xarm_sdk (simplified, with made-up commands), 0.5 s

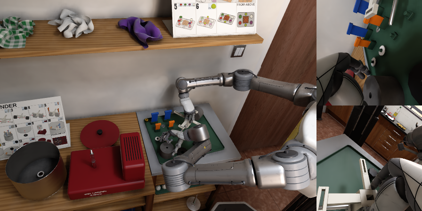R 643 -64 914, -2 -3 -100, -91 42 1, 18, tips 15 28 133, 15 77 135, 7 48 68, -11 46 60. L 605 174 881, 15 55 -82, -97 26 0, 98, tips 9 6 134, 25 -108 135, 7 -109 136, -11 -43 71. Base. Camera 176 842 1915, 46 -58 -67, -74 -67 7
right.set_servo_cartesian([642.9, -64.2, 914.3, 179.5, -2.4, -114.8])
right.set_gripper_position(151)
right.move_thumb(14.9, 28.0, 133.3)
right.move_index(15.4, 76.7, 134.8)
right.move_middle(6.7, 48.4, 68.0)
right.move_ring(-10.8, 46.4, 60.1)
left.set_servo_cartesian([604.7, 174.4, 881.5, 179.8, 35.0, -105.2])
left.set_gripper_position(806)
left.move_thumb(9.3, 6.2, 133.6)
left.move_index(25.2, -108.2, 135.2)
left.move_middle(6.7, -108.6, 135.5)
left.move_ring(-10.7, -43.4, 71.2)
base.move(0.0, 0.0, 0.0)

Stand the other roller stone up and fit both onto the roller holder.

right.set_servo_cartesian([644.6, -76.3, 914.3, 179.5, -2.7, -114.6])
right.set_gripper_position(29)
right.move_thumb(24.9, 68.9, 115.3)
right.move_index(22.9, 33.8, 116.2)
right.move_middle(6.7, 48.5, 68.0)
right.move_ring(-10.8, 45.6, 60.7)
left.set_servo_cartesian([604.6, 173.3, 855.9, 180.4, 35.2, -104.8])
left.set_gripper_position(644)
left.move_thumb(11.2, -4.0, 133.7)
left.move_index(25.1, -95.9, 135.2)
left.move_middle(6.6, -99.6, 135.5)
left.move_ring(-10.6, -43.4, 70.9)
base.move(-0.1, -0.1, 0.0)
